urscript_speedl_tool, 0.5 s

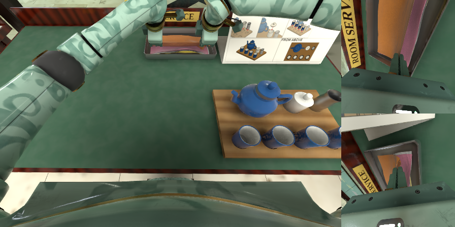R 134 349 516, 0 88 47, -1 47 -88, 2. L -53 349 517, -1 88 47, -1 47 -88, 2. Base. Head 0 63. Camera 1220, 0 89 45, 100 0 0

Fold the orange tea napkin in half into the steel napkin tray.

speedl(in_tool([0.001, 0.027, 0.007, -0.10, -0.01, 0.00]), a=5) # right
rq_move(248) # right
speedl(in_tool([0.000, 0.028, 0.007, -0.09, 0.01, 0.00]), a=5) # left
rq_move(248) # left
set_base([0.000, 0.000, 0.000])
set_head([0.00, 0.00])
